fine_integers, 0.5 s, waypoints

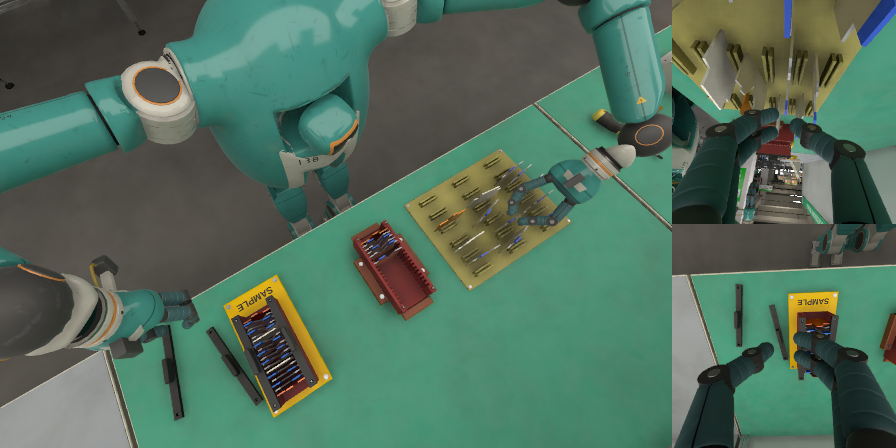R 341 -389 236, 0 0 -100, 0 100 0, 21, tips 0 -20 145, 12 18 147, -12 18 147. L 488 291 94, -4 -65 -76, 100 -1 -5, 12, tips 0 15 145, 12 -14 146, -12 -14 147. Base. Camera 501 -175 713, -32 17 -93, 53 85 -3
34134,-38932,23591,-23,-31384,3,2127,0,-1999,14541,1151,1838,14673,-1151,1838,14673,48783,29103,9353,18188,18363,-7247,1191,0,1510,14496,1151,-1368,14648,-1151,-1413,14654,0,0,0

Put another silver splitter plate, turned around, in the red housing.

34112,-38931,23588,-24,-31439,9,2156,0,-1991,14496,1151,1897,14625,-1152,1898,14625,48783,29103,6753,18283,18311,-7239,1064,0,1456,14479,1152,-1332,14661,-1152,-1423,14649,-85,-4,-4
